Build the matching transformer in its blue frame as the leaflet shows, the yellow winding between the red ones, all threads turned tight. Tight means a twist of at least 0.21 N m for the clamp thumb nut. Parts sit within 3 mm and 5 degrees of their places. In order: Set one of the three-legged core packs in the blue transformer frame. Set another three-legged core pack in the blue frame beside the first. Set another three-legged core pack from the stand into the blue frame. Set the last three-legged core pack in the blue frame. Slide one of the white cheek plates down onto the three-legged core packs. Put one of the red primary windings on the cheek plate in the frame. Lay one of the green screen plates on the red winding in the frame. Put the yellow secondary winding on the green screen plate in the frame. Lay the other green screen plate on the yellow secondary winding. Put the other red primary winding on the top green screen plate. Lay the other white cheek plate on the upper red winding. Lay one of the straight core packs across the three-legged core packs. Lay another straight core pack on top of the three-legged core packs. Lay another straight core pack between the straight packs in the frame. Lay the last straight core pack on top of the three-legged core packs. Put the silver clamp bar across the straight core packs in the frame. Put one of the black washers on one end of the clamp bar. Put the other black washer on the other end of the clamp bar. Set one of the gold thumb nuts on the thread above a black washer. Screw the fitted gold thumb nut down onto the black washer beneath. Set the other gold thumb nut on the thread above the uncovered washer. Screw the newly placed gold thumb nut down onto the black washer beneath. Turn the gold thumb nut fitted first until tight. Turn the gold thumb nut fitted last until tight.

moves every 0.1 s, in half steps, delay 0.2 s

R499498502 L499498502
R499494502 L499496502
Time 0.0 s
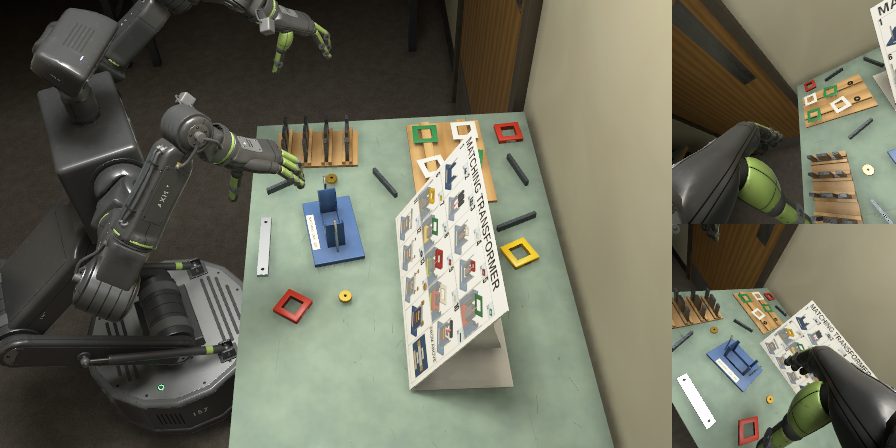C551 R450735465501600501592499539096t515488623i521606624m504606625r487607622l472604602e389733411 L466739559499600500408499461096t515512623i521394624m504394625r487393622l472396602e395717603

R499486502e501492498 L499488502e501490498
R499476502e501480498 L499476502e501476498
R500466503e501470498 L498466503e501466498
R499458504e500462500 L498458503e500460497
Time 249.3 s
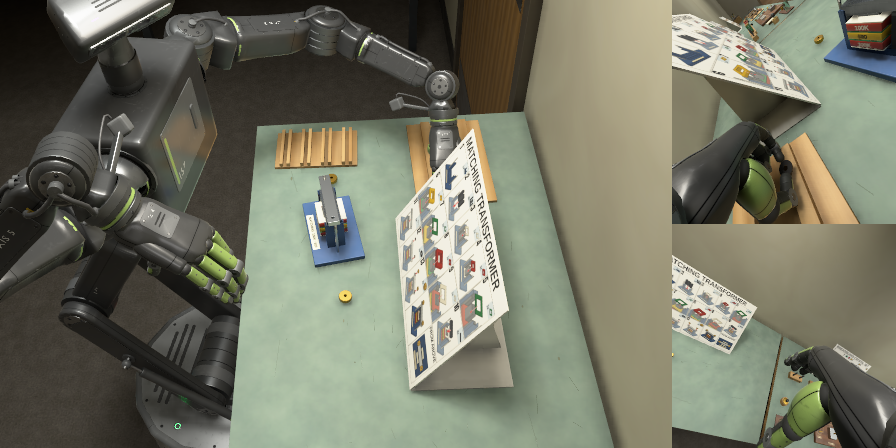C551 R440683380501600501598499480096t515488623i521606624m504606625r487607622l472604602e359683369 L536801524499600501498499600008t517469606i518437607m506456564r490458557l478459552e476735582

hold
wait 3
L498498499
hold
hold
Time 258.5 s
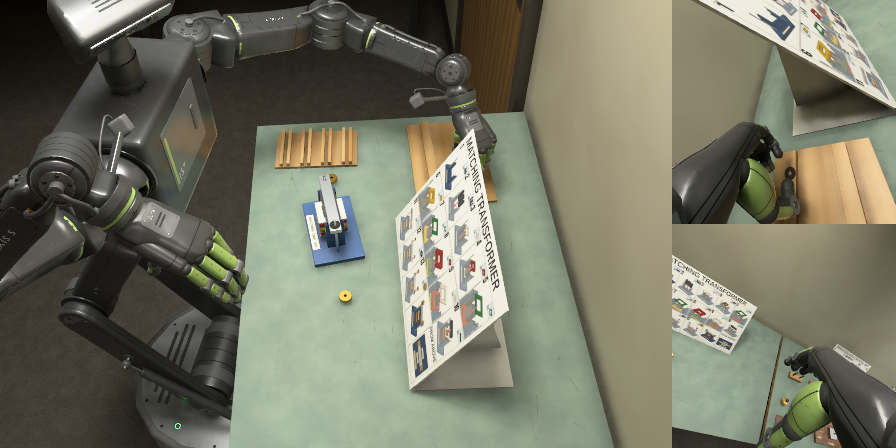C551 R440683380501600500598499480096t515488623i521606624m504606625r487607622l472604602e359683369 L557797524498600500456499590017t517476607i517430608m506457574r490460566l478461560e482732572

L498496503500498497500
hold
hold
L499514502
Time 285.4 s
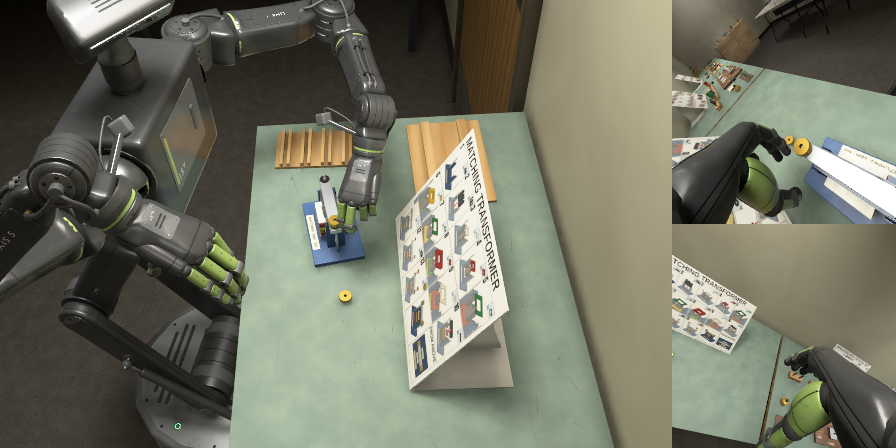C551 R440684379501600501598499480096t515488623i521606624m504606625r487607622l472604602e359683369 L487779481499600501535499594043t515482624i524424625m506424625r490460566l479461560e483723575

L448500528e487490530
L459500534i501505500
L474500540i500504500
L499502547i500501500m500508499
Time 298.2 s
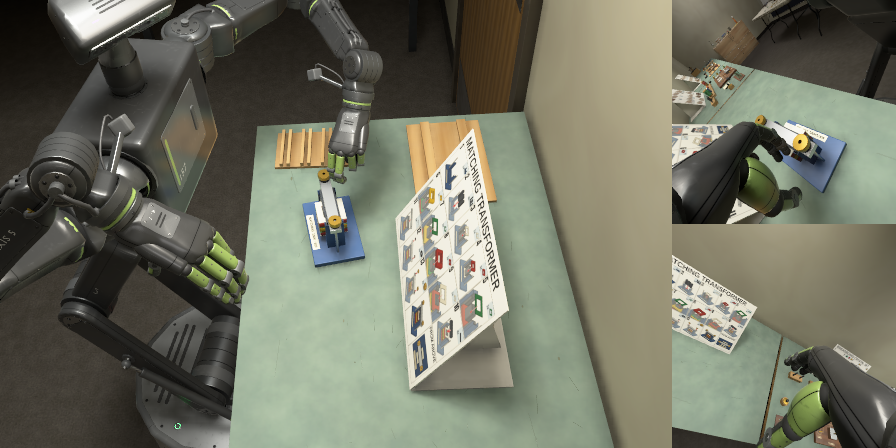C551 R440683380501600501598499480096t515488623i521606624m504606625r487607622l472604602e359683370 L482779513499600501535500594043t515483624i524424625m506425626r490460566l479461560e464719602

L448498528
L460500532i501506500
L475500539
L499500547i500501500m501508499
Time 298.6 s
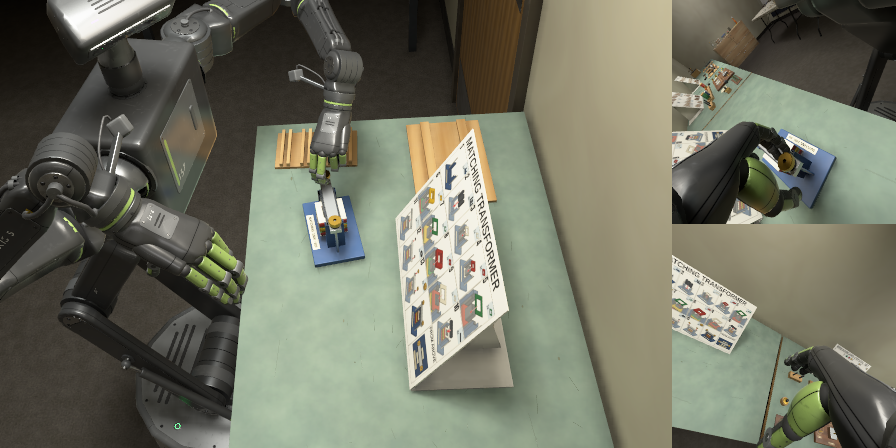C551 R440683380501600501598499480096t515488623i521606624m504606625r487607622l472604602e359683370 L473778517500600500534500594047t515483624i524422625m505418626r490460566l479461560e456719608

L521500549m500511498
L548500529m499513498
L564500502e529498482
L565500474m499501500e550496468
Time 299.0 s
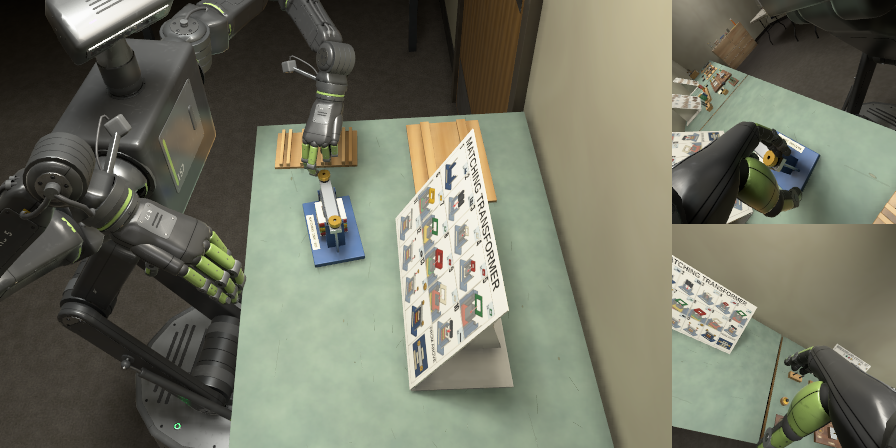C551 R439683380501600501598499480096t515488623i521606624m504606625r487607622l472604602e359683370 L473778526499600500535500594044t515483624i524424625m507424625r490460566l479461560e451718612

L554500456m500497501e555500461
L517500442m500496501
L482496441
L461496472m500498500
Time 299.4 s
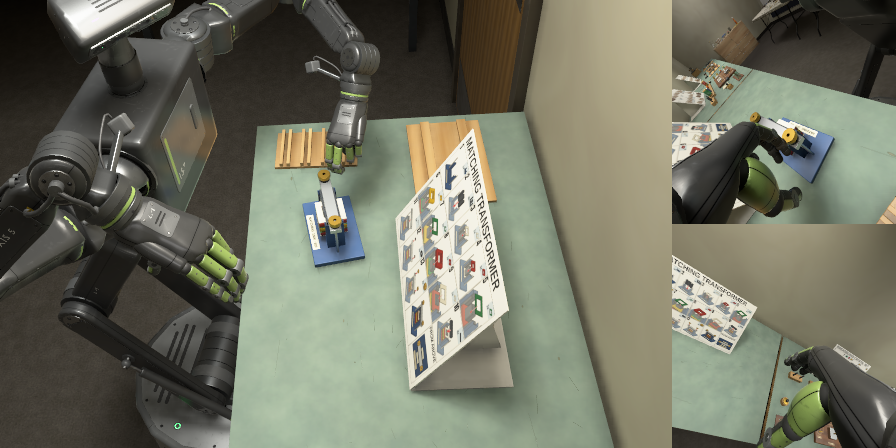C551 R440684380501600501598499480096t515488623i521606624m504606625r487607622l472604602e359683370 L485779520499600501535500594042t515483624i524424625m506426625r490460566l479461560e462719604

L455498509
L451500528
L448500528
L459500534
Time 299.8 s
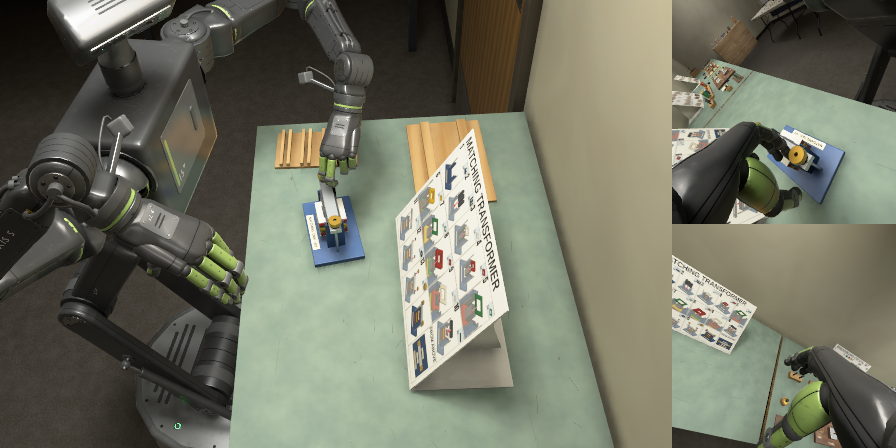C551 R440683380501600501598499480096t515488623i521606624m504606625r487607622l472604602e359683370 L478779515500600501534500594045t515483624i523421626m506424625r490460566l479461560e460719606

L474502540i500504500
L496502548i500501500m501509499
L522500547m500512499
L549500528i500499500m499513498
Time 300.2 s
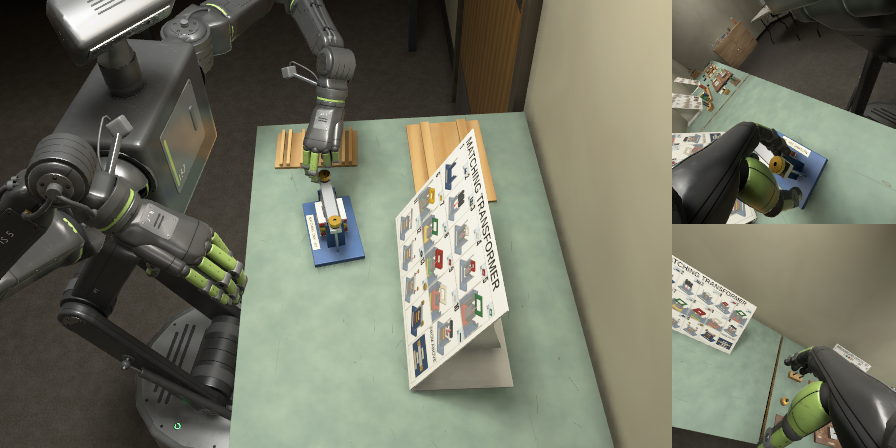C551 R440683380501600501598499480096t515488623i521606624m504606625r487607622l472604602e359683370 L470779521499600500535500594048t515483624i524424626m507416626r490460566l479461560e452718611

L564500502e529496482
L565500474m499502499
L553500457m499498500
L517500442m500496501
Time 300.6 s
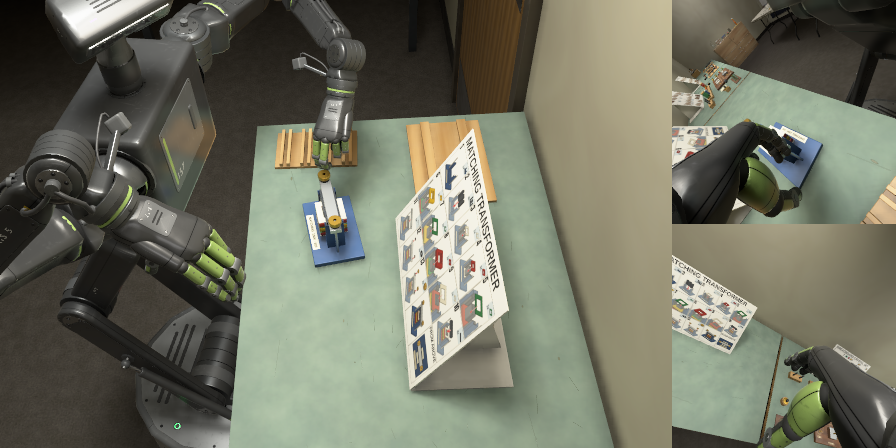C551 R440683381501600500598499480096t515488623i521606624m504606625r487607622l472604602e359682369 L480779525499600500535500594041t515483624i524424625m507429624r490460566l479461560e457718608

L482498441m500496501
L461496472
L455498506
L455498509m500499500
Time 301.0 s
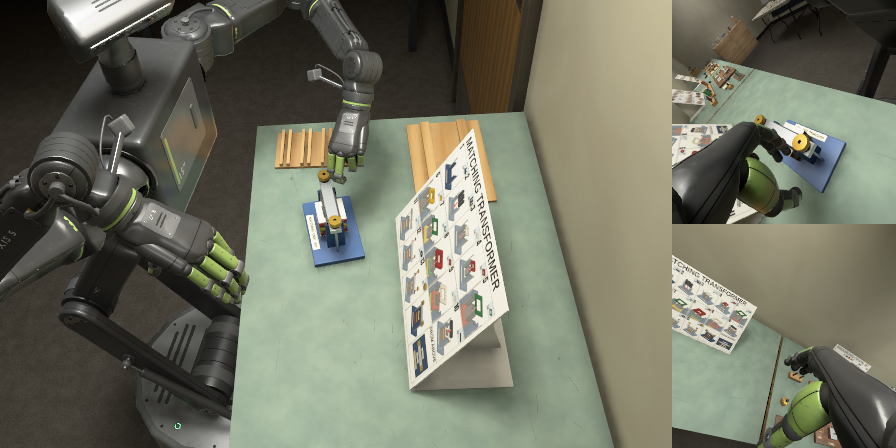C551 R440683380501600501598499480096t515488623i521606624m504606625r487607622l472604602e359683369 L482779514499600501535500594043t515483624i524424625m506425625r490460566l479461560e464719603

L459500491
L474500488i500502500
Li500501500
hold
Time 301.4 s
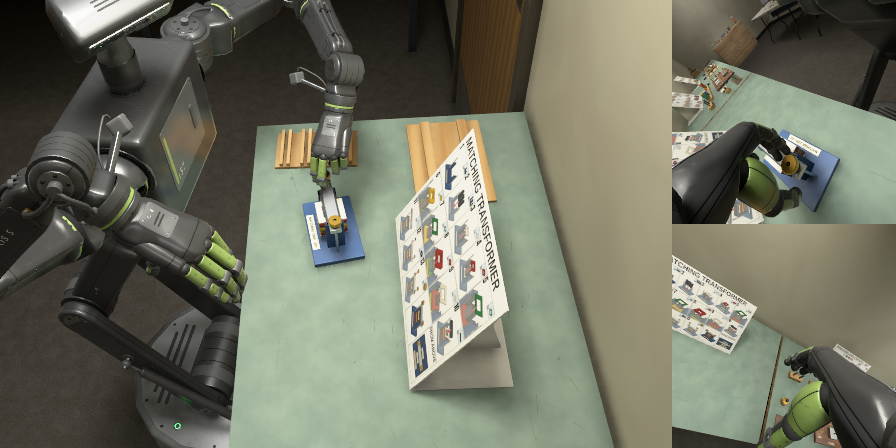C551 R440683380501600500598499480096t515488623i521606624m504606625r487607622l472604602e359683369 L474779513499600501535500594044t515483624i524423626m506424625r490460566l479461560e462719604

hold
L516498515
L526498525e491492508
L500498526
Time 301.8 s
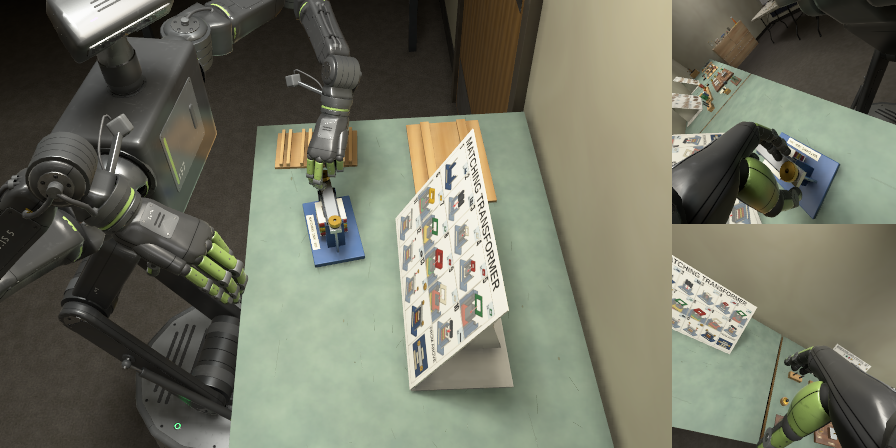C551 R440683380501600501598499480096t515488623i521606624m504606625r487607622l472604602e359683369 L474779513499600501535500594044t515483624i524424626m506424625r490460566l479461560e461719604

L472498524
L464500530i500505499
L474500540i500504499
L496500548i500501500m501509499
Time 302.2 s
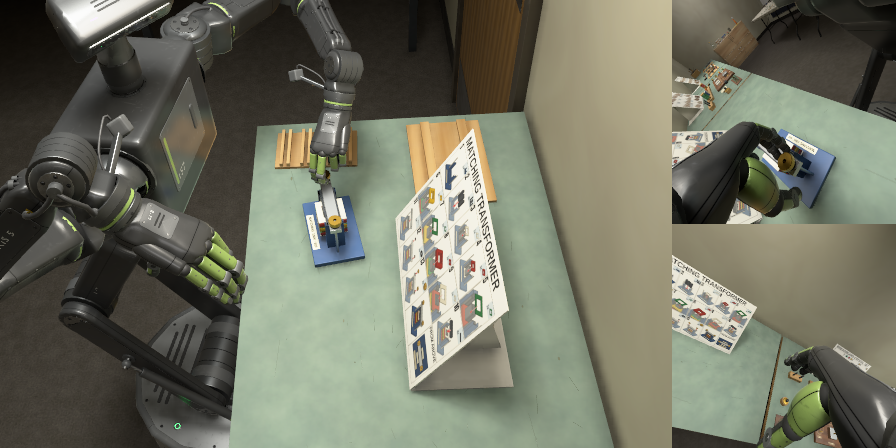C551 R440684380501600501598499480096t515488623i521606624m504606625r487607622l472604602e359683369 L473779517499600500534500594047t515483624i524423626m506418626r490460566l479461560e456718608

L519500547m500513498
L548500527i500499500m499514498
L564500502
L565500474m499500500
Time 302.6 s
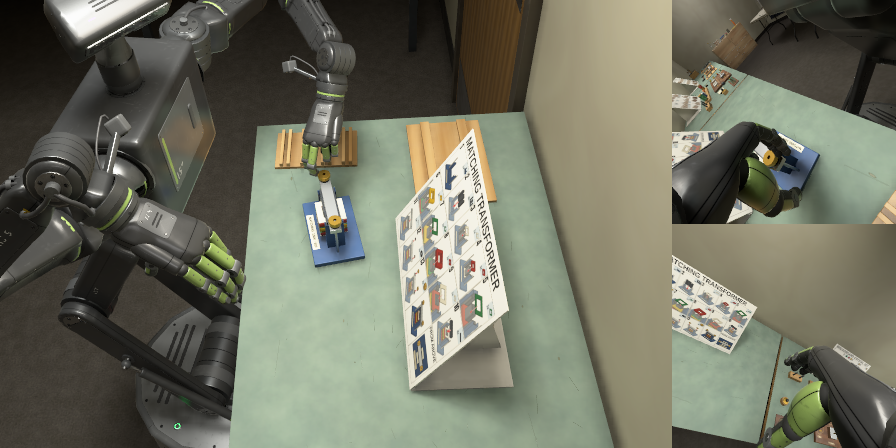C551 R439683380501600500598499480096t515488623i521606624m504606625r487607622l472604602e359683369 L473779526499600500535500594043t515483624i524424625m507424625r490460566l479461560e451718612

L551500456m500497501e554500463
L515498441m500496501
L482498441
L461496472
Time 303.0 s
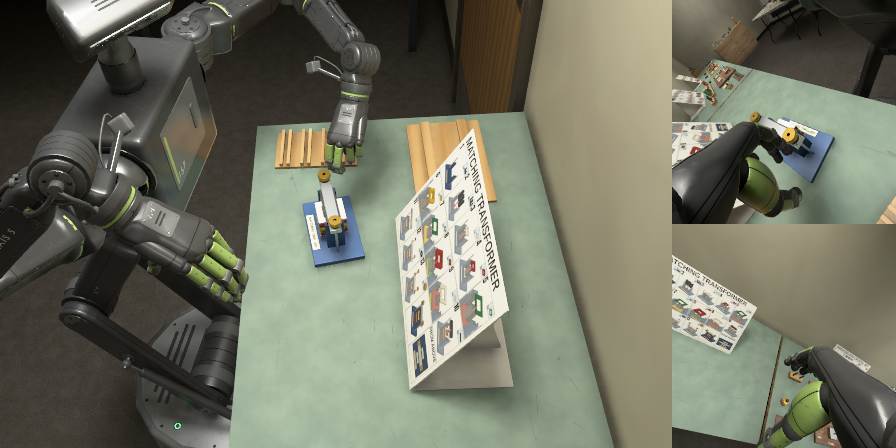C551 R441684380501600500598499480096t515488623i521606624m504606625r487607622l472604602e359683370 L485779520499600501535500594043t515483624i524424625m506426625r490460566l479461560e462718604

L454498510m500499500
L451500528
L448500528i500502500
L459500534
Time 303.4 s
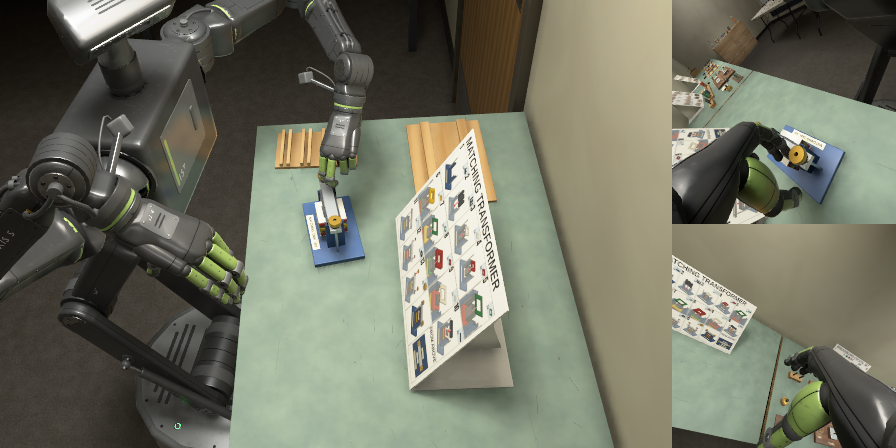C551 R440683380501600501598499480096t515488623i521606624m504606625r487607622l472604602e359683370 L478779515500600501534500594045t515483624i523420625m506424625r490460566l479461560e460718606

L474500540i500504500
L497502546i500501500m500509499
L522502547m500512498
L549500528m499513498
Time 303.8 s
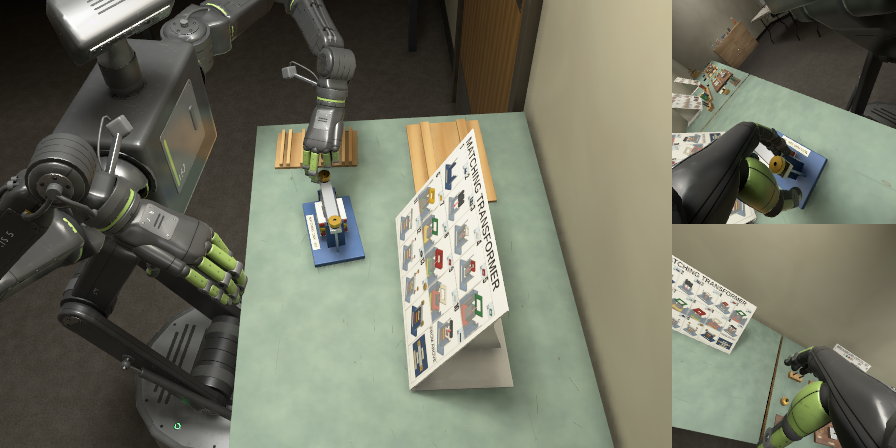C551 R440683380501600501598499480096t515488623i521606624m504606625r487607622l472604602e359683370 L470779521499600500535500594048t515483624i524424625m507415626r490460566l479461560e452718611

L566500503e529496482
L565500474m499501500e548500467
L553500457m499497501e555504459
L517500442m500496501e548500464
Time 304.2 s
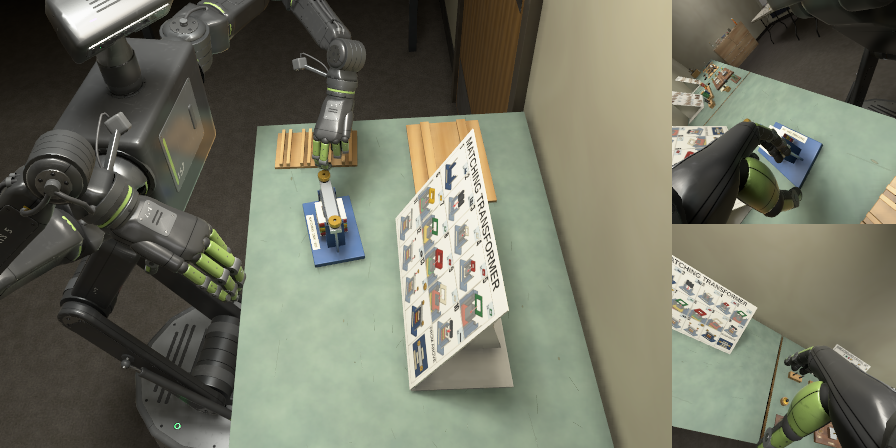C551 R440683381501600500598499480096t515488623i521606624m504606625r487607622l472604602e359683369 L480779525499600500535500594041t515483624i524424625m507428624r490460566l479461560e457718608

L482498441
L461496472
L454496510
L451500528
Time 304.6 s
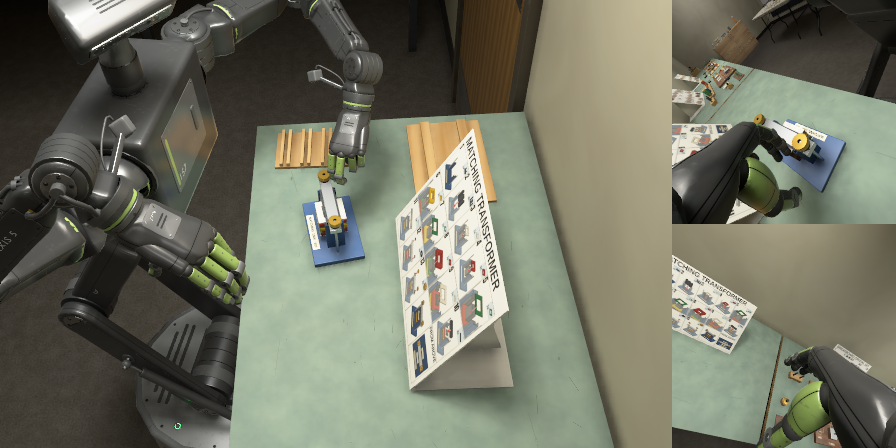C551 R440684380501600501598499480096t515488623i521606624m504606625r487607622l472604602e359683370 L483779514499600501535499594043t515483624i524424625m506424625r490460566l479461560e464718602

L448500528
L457500533
L474500540i500504500
L498502549i500501500m500508498
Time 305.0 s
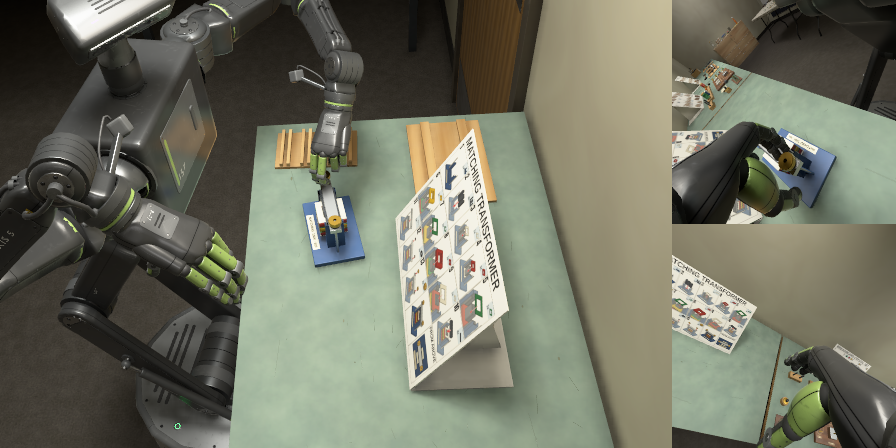C551 R440683380501600501598499480096t515488623i521606624m504606625r487607622l472604602e359683370 L473779517500600500534500594047t515483624i524423625m506418626r490460566l479461560e456718608

L522502547m500511498
L549500528i500499500m499512498
L566500503m498508499
L565500474m499501500e548500467
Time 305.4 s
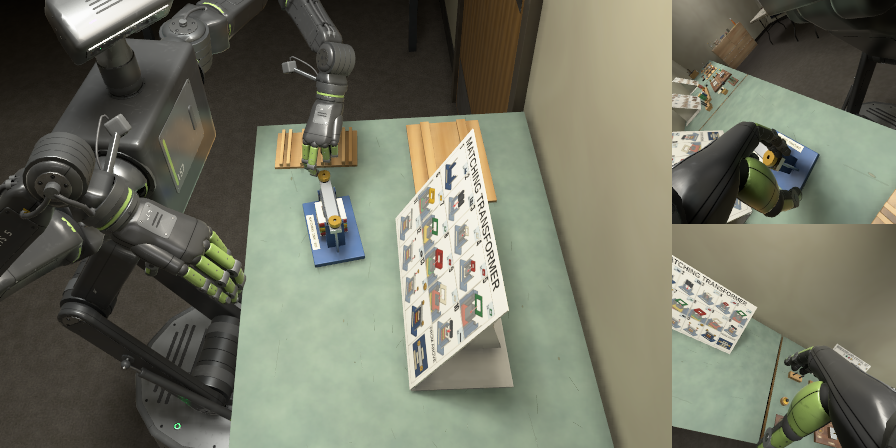C551 R439683380501600500598499480096t515488623i521606624m504606625r487607622l472604602e359683370 L473779526499600500535500594044t515483624i523425625m507424625r490460566l479461560e452718612

L551500456m500497501e555496461
L518498441
L482500441
L461494472m500499500
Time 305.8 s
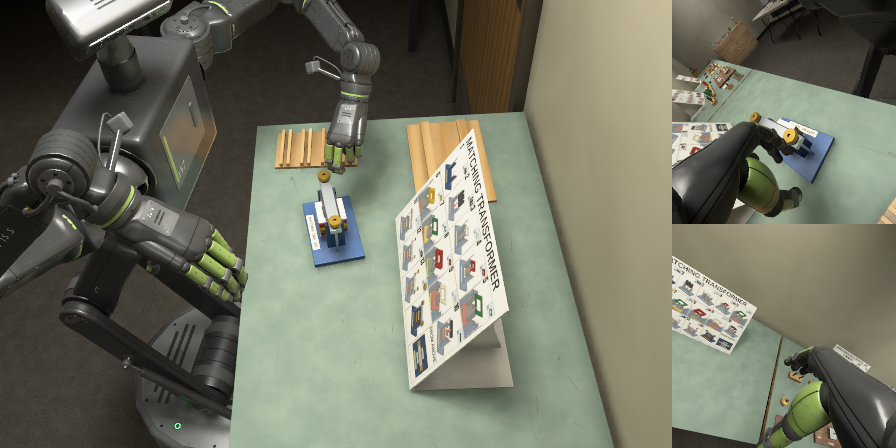C551 R441684380501600500598499480096t515488623i521606624m504606625r487607622l472604602e359683369 L486780520499600501535500594043t515483624i523424625m506426625r490460566l479461560e462718604

L454498507m500499500
L455498509
L460500492
L476500489i501502500
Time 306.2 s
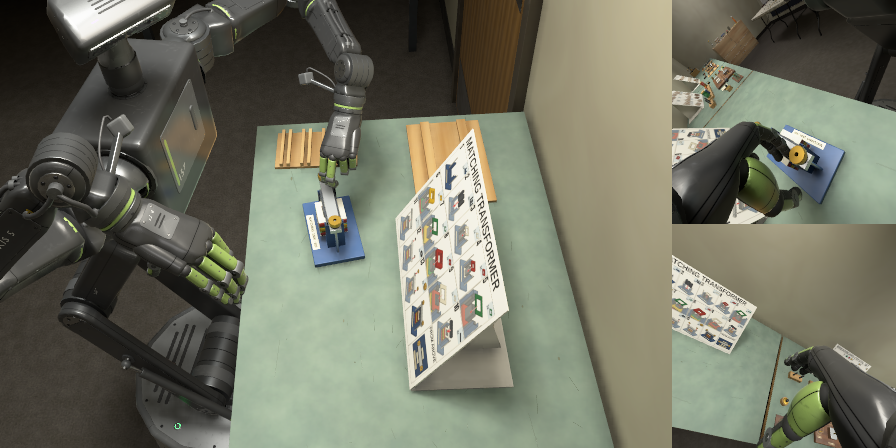C551 R440683380501600501598499480096t515488623i521606624m504606625r487607622l472604602e359683370 L478779515500600501534500594045t515483624i523422625m506424625r490460566l479461560e462718604

hold
hold
L499498502
L502498504
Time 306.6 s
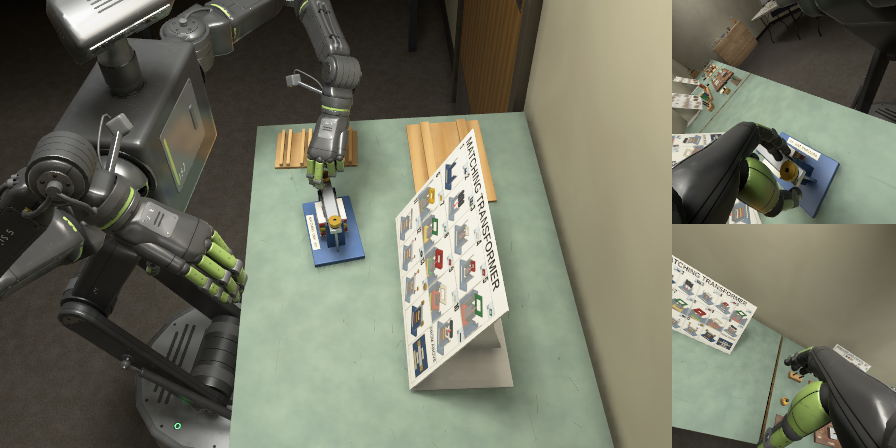C551 R440683380501600501598499480096t515488623i521606624m504606625r487607622l472604602e359683370 L474779513499600501535500594044t515483624i524424625m506424625r490460566l479461560e462718604

L515498514
L525500524
L500500526
L472500524
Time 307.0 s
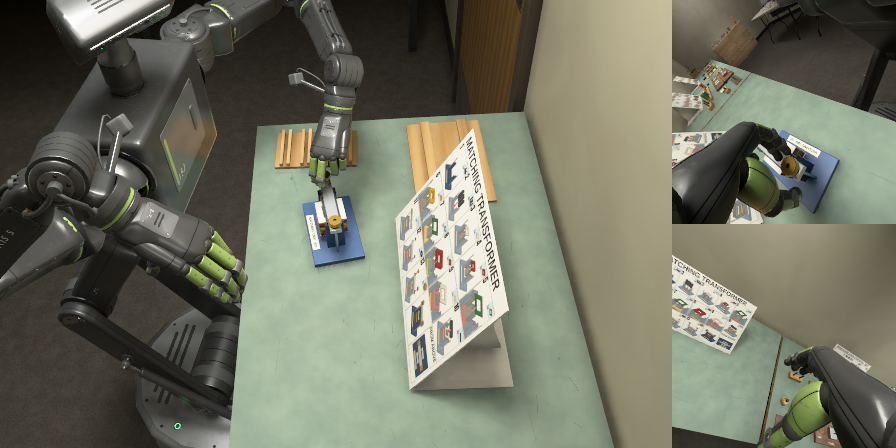C551 R440683380501600501598499480096t515488623i521606624m504606625r487607622l472604602e359683370 L476779515499600500535500594045t515483624i524422626m506424625r490460566l479461560e461718605

L464500530i499506500
L474500540m501505499
L496500548i500501500m501510499
L519500547500500500500m500513498
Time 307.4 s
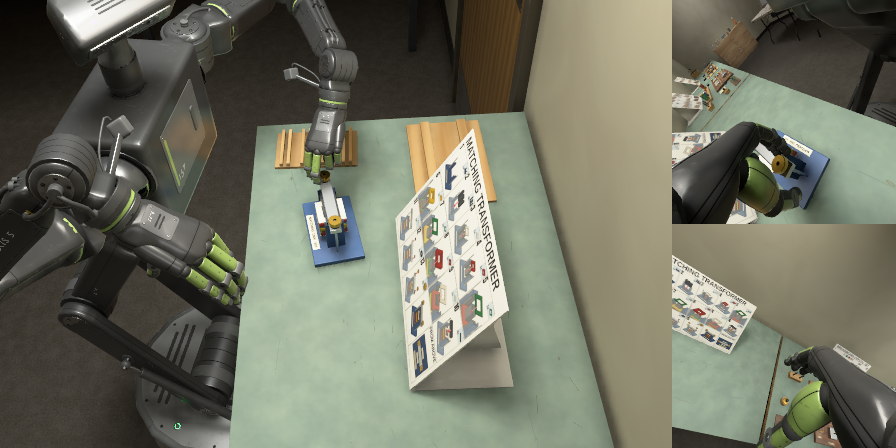C551 R440684379501600501598499480096t515488623i521606624m504606625r487607622l472604602e359683370 L471779520499600500535500594048t515483624i524424626m507414626r490460566l479461560e454718610

L548500527i500499500m498514498
L563500500m498506499e530498480
L564500473m499499500e551494466
L551500456m500496501e555502459
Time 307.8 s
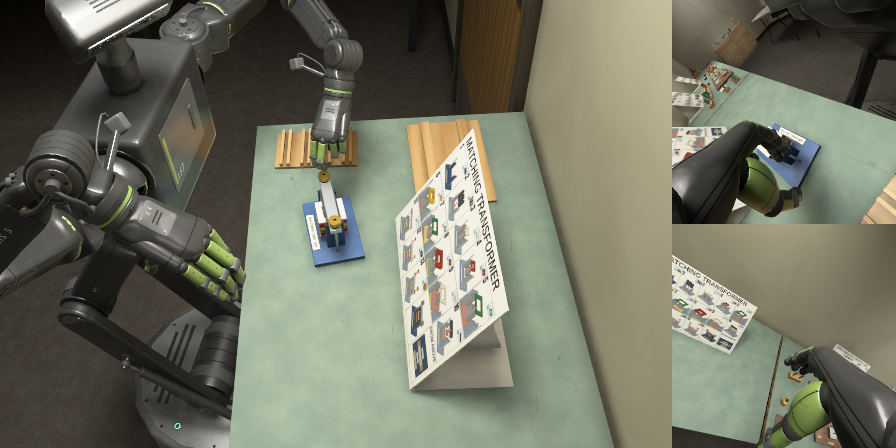C551 R440683381501600500598499480096t515488623i521606624m504606625r487607622l472604602e359683369 L479779526499600500535500594042t515483624i524424626m506428625r490460566l479461560e454718610

L517500442e549506459
L482498441e536500470
L461498472
L454496510
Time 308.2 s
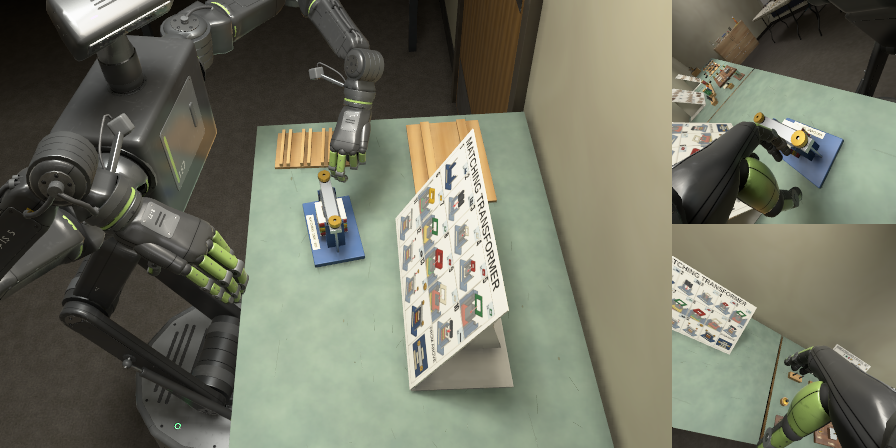C551 R441684380501600501598499480096t515488623i521606624m504606625r487607622l472604602e359683369 L484780515499600501535500594044t515483624i524424626m506424626r490460566l479461560e464718602

L451496528
L448500528
L457502533i501506499
L474502540i500505499
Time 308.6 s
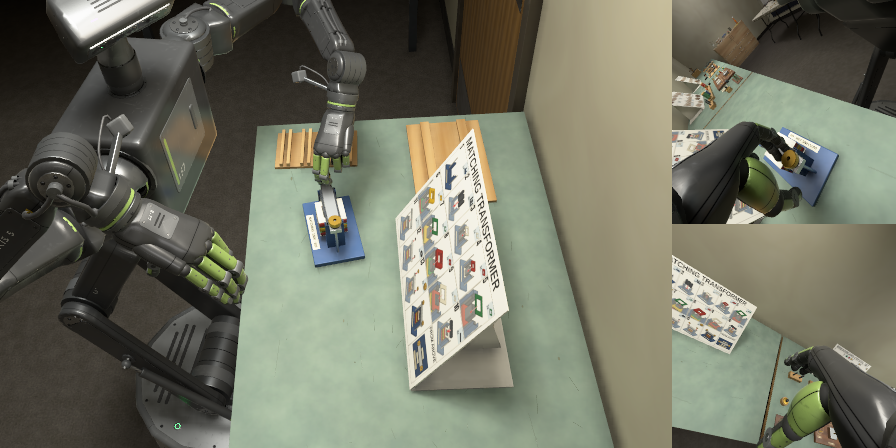C551 R440683380501600501598499480096t515488623i521606624m504606625r487607622l472604602e359683369 L474779517500600500534500594047t515483624i524421626m506420626r490460566l479461560e458717607

L498502549i500501500m501509498
L522502547m500512498
L549500528m499514497
L566500503m498509498
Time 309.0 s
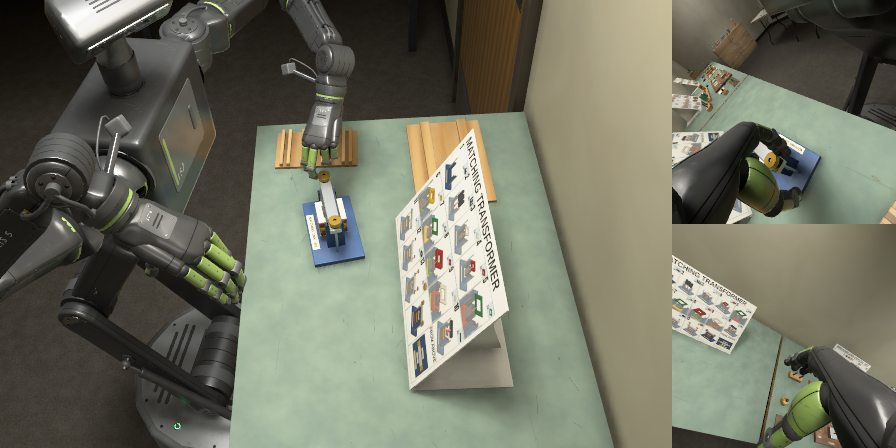C551 R439683380501600501598499480096t515488623i521606624m504606625r487607622l472604602e359683369 L472779525499600500535500594045t515483624i524424625m508420626r490460566l479461560e451717612

L565500474
L551500456m500497501e555496461
L517498442m500495501e549494462
L482498441
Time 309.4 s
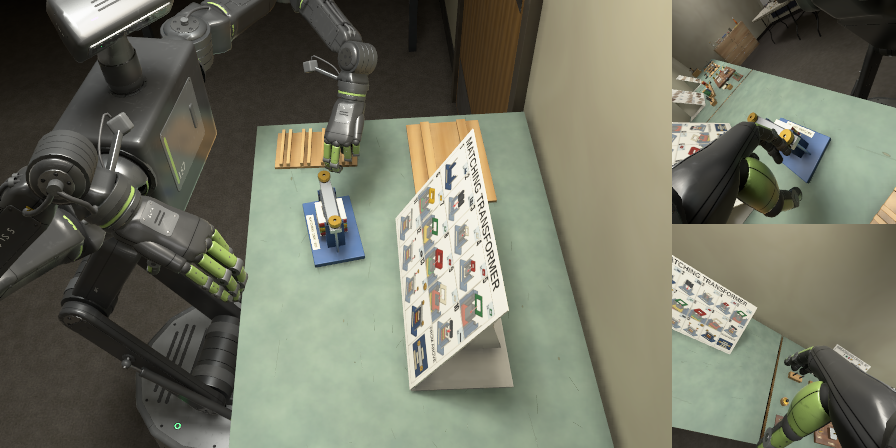C551 R440683380501600500598499480096t515488623i521606624m504606625r487607622l472604602e359683369 L485780521499600500535500594041t515483624i524424625m506428624r490460566l479461560e460717606

L461498472m500498501
L454498510
L451498528
L448498528
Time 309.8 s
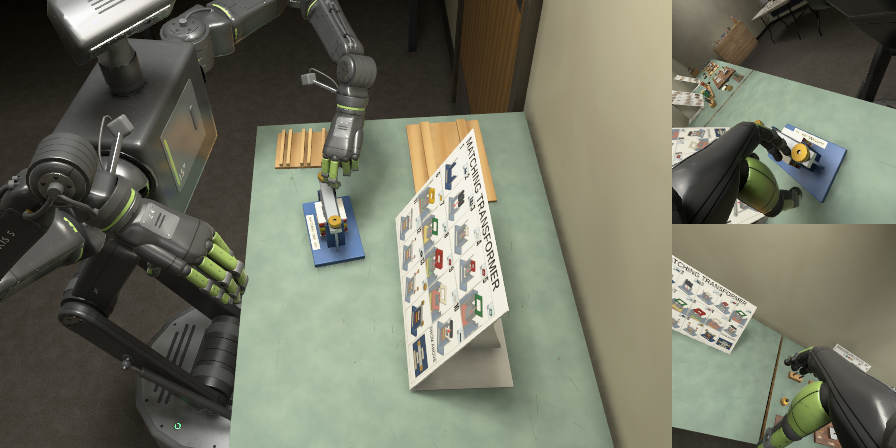C551 R440683380501600501598499480096t515488623i521606624m504606625r487607622l472604602e359683370 L479780515499600500534500594044t515483624i523423626m506424625r490460566l479461560e462717604

L459500534
L474502540i500505499m501504499
L495502549i500501500m501509498
L518500549m500514497
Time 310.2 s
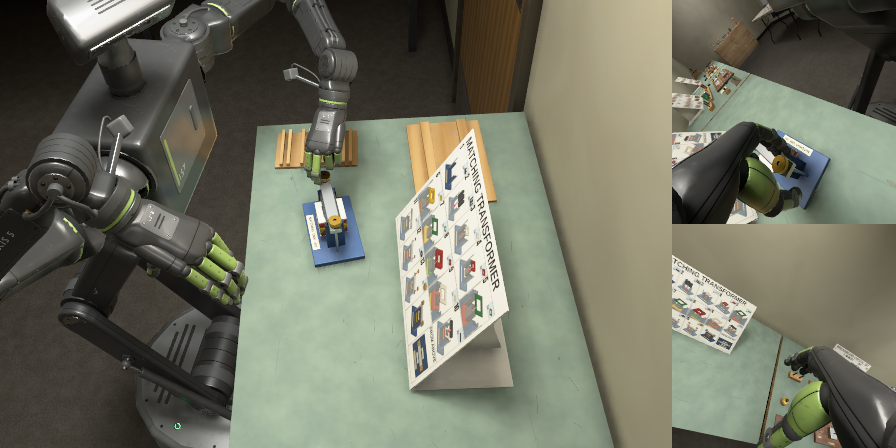C551 R440684379501600501598499480096t515488623i521606624m504606625r487607622l472604602e359683369 L471779520499600500534500594049t515483624i524424625m506413627r490460566l479461560e454717610

L548500529m499515497
L566500503m498510498
L565500474m500501500e551496466
L554500456m500497501e555496461
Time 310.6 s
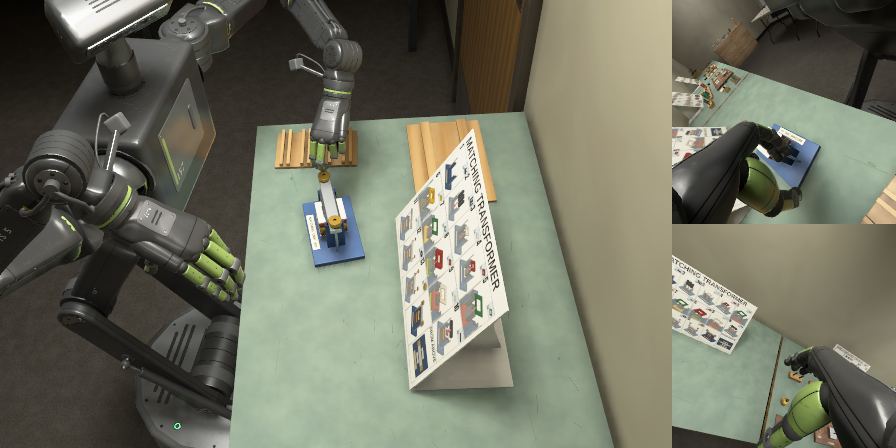C551 R440683381501600500598499480096t515488623i521606624m504606625r487607622l472604602e359683370 L478780526499600500535500594042t515483624i524424626m506428624r490460566l479461560e454717610

L518498441m500495502
L481498440
L461498472
L455498509
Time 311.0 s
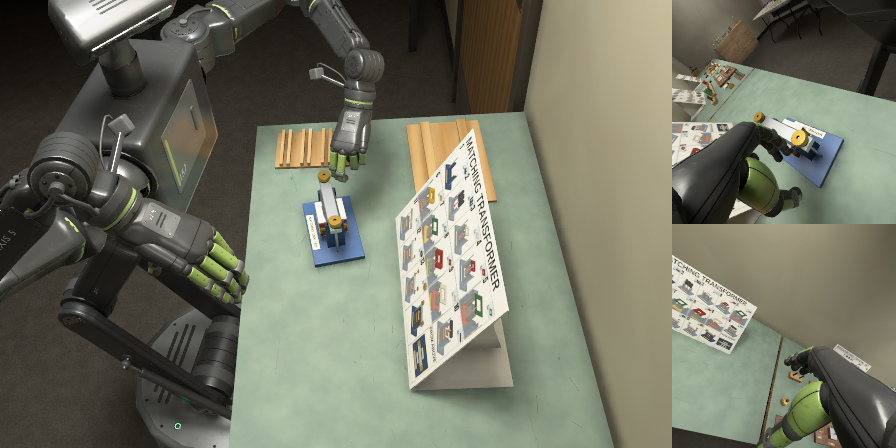C551 R440683380501600501598499480096t515488623i521606624m504606625r487607622l472604602e359683370 L484780515499600501535500594043t515483624i524424626m506424626r490460566l479461560e464717602

L455498509
L459500491
L473500489
hold
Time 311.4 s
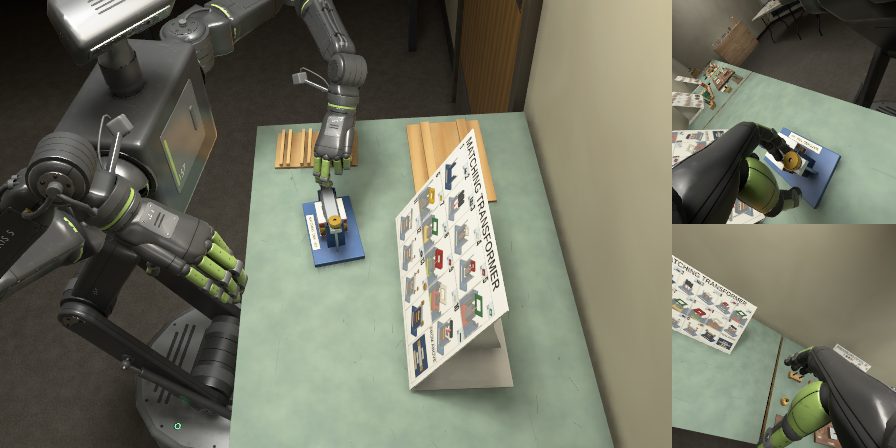C551 R440683380501600500598499480096t515488623i521606624m504606625r487607622l472604602e359683370 L475780514499600500534500594044t515483624i524424626m506424626r490460566l479461560e462717604

hold
hold
L499488502
L499474502
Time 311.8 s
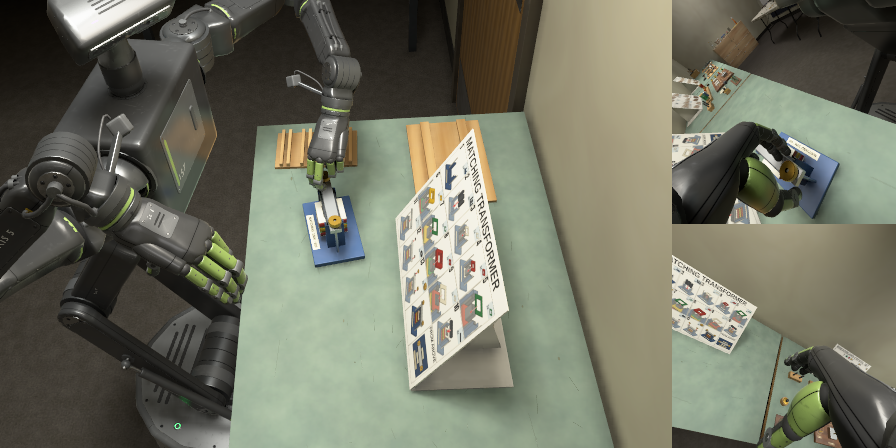C551 R440683380501600501598499480096t515488623i521606624m504606625r487607622l472604602e359683370 L474780513499600500535500594044t515483624i524424626m506424626r490460566l479461560e462717604

L499460502
L502452494t500499500i500501500m500501500
L507456458
L514466420
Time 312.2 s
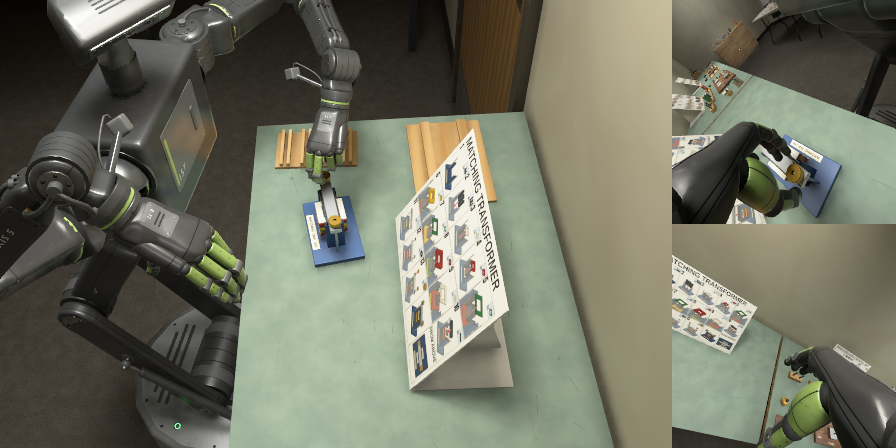C551 R440683380501600500598499480096t515488623i521606624m504606625r487607622l472604602e359683370 L474772513499600500535500594043t515483624i524424626m506424626r490460566l479461560e462715604

L518484398e578486411
L520500395e572492406
L518520398e562502406
L514534410e551512411
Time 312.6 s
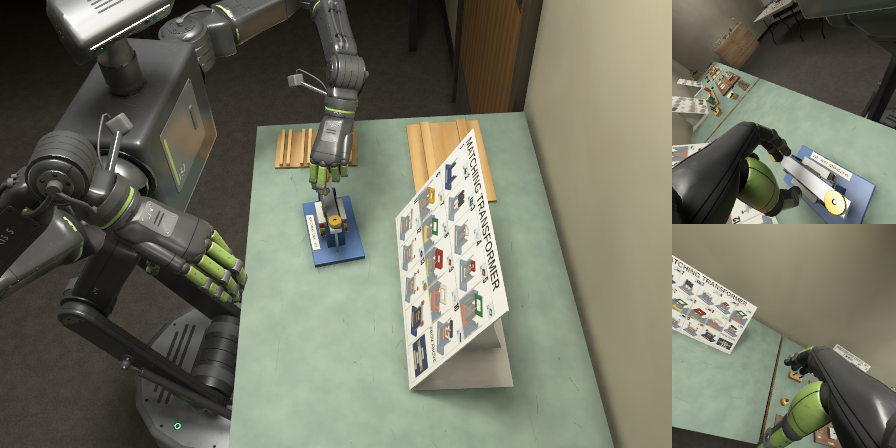C551 R440683380501600500598499480096t515488623i521606624m504606625r487607622l472604602e359683370 L478768493499600501535499594042t515482624i524425626m506425626r490460566l479461560e477713588

L506524446
L501510486
L499500504
hold
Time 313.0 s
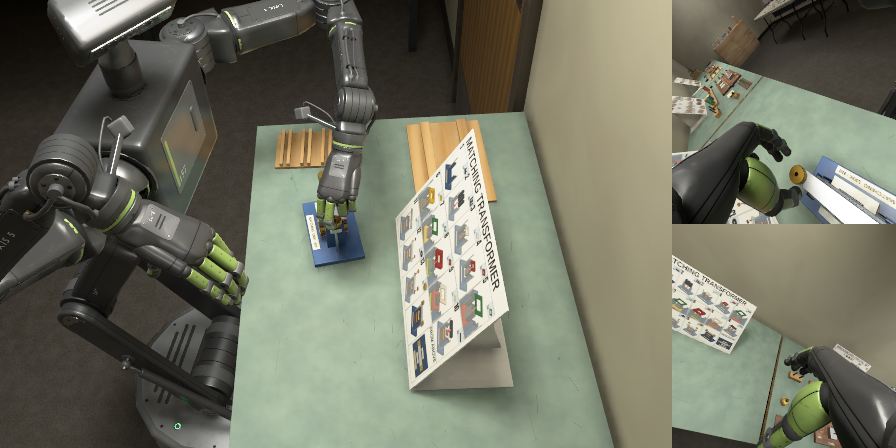C551 R440684379501600501598499480096t515488623i521606624m504606625r487607622l472604602e359683370 L480773480499600501535499594042t515482624i524425626m506425626r490460566l479461560e483714575

hold
hold
L500516500
L500530503t500501500i500499500m500499500
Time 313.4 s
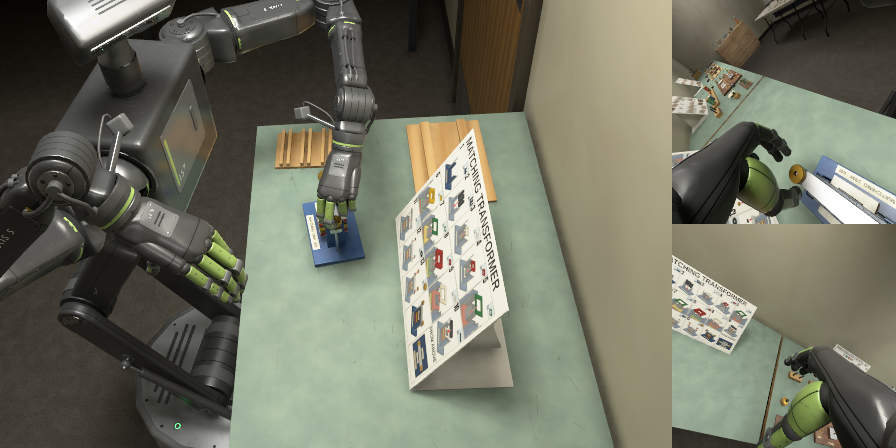C551 R440683380501600501598499480096t515488623i521606624m504606625r487607622l472604602e359683370 L480773480499600501535500594042t515482624i524425626m506425626r490460566l479461560e483715576

L499528504
L504518505
L516508512
L523502523
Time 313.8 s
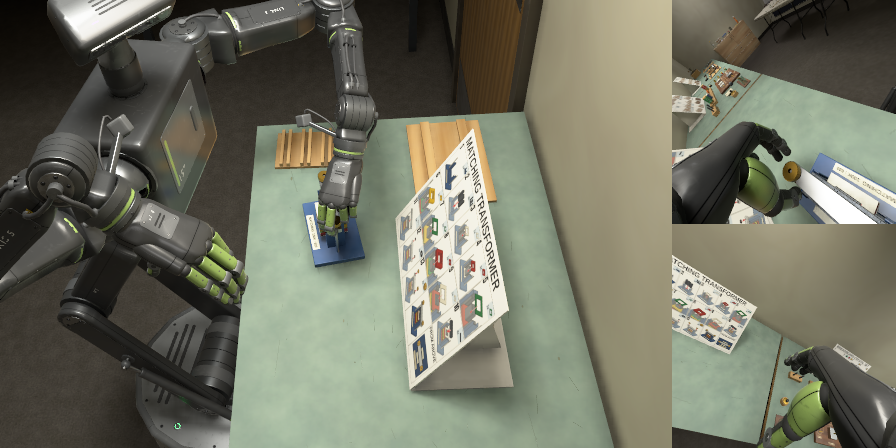C551 R440683380501600501598499480096t515488623i521606624m504606625r487607622l472604602e359683370 L480779481499600501535500594043t515482624i524424626m506424626r490460566l479461560e483718575

L499498527
L469498527
L463500532i500506499
L472500539i500506499
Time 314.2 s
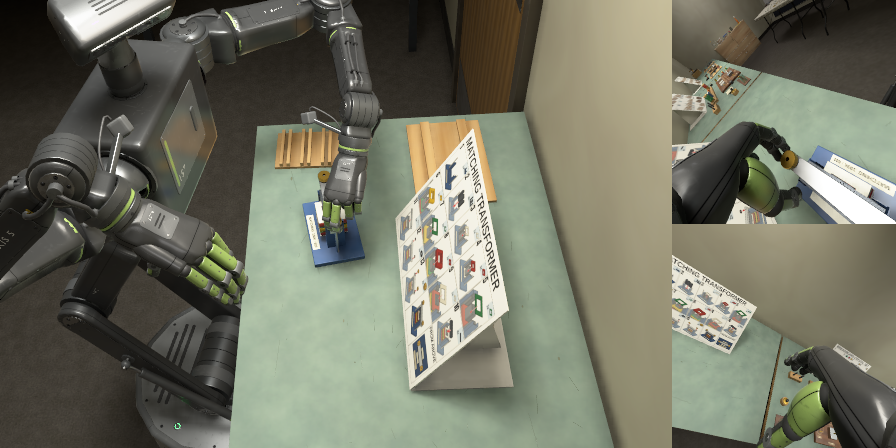C551 R440684380501600501598499480096t515488623i521606624m504606625r487607622l472604602e359683370 L481779484500600500534500594047t515482624i524420626m505420626r490460566l479461560e481718580

L495500549i500502500m501509498e479494537
L518500549i500499500m501514497
L547500531m499518497
L568500504m497516497
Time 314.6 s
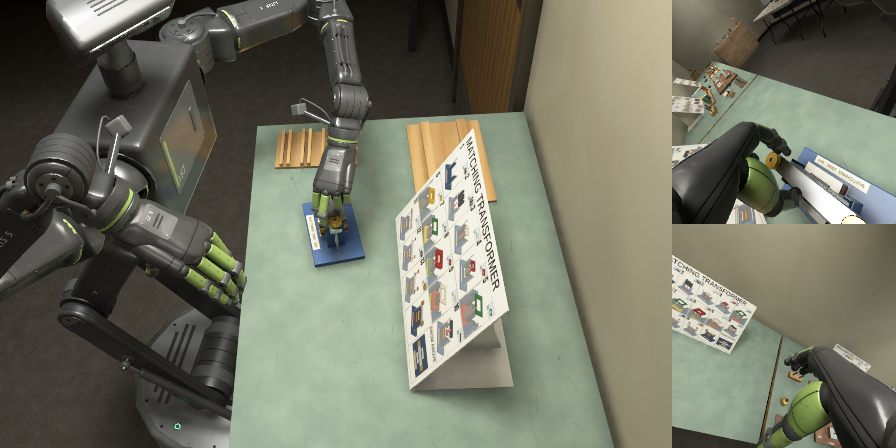C551 R439683380501600501598499480096t515488623i521606624m504606625r487607622l472604602e359682370 L478779492499600500536500593047t515483624i524425625m509415626r490460566l479461560e477718587

L567500476m498505499
L553500455m499497501
L515498441m500494502e529494446
L480496441
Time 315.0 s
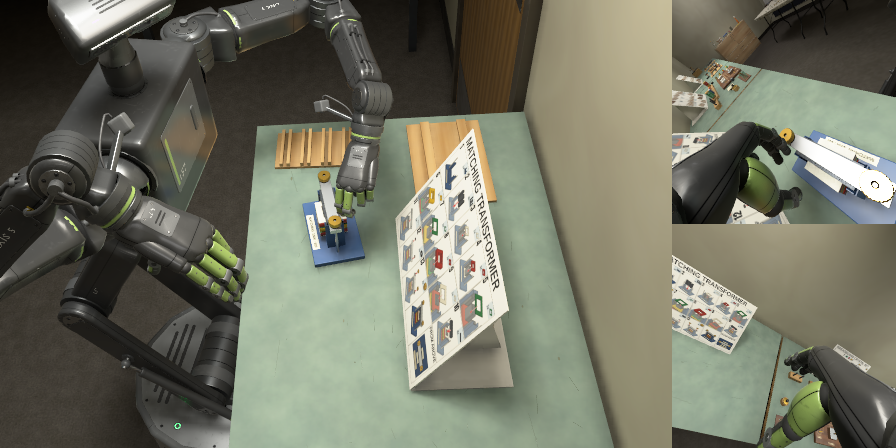C551 R441683380501600500598499480096t515488623i521606624m504606625r487607622l472604602e359683370 L491780489499600500535500594041t515483624i524424625m506429624r490460566l479461560e481719581

L460496474
L453498512
L452498529
L452498529
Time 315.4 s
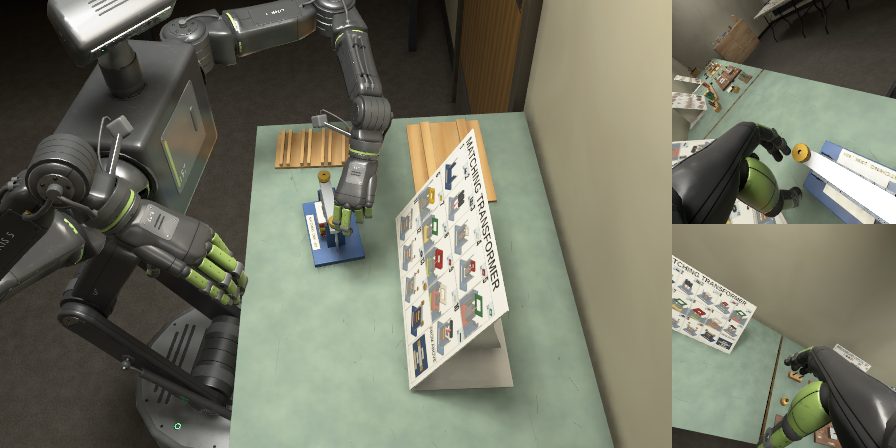C551 R440683379501600501598499480096t515488623i521606624m504606625r487607622l472604602e359683370 L485780482500600501535499594044t515483624i524423625m506424625r490460566l479461560e483718576

L460500532i500506500
L472502539i500506500
L495502549i500502500m501509498
L518502552m501514498e480496533
